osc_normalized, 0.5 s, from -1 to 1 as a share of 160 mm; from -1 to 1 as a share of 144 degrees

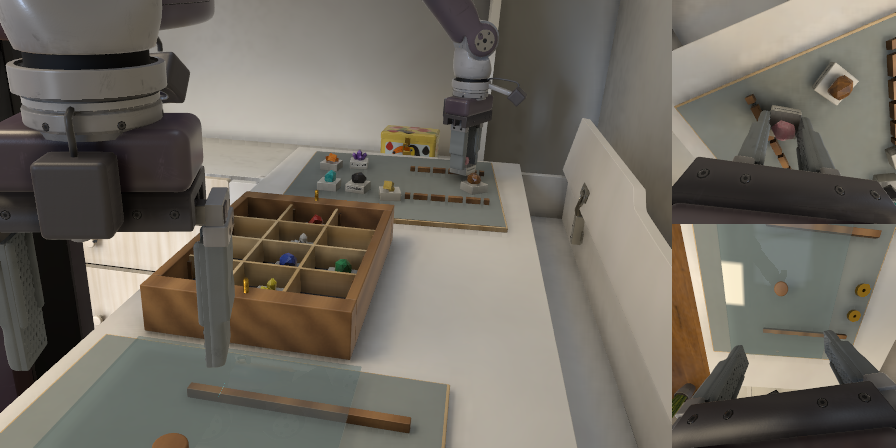R 342 -479 172, 0 0 -100, 96 27 0, 94. L 518 424 46, 0 0 -100, -49 -87 -1, 35. Base. Camera 519 -747 361, -19 91 -37, 98 22 2

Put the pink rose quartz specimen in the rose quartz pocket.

[0.000, 0.000, 0.000, 0.000, 0.000, 0.000, -1.00, -0.060, -0.268, 0.350, 0.000, 0.000, -0.078, 0.47, 0.000, 0.000, 0.000]
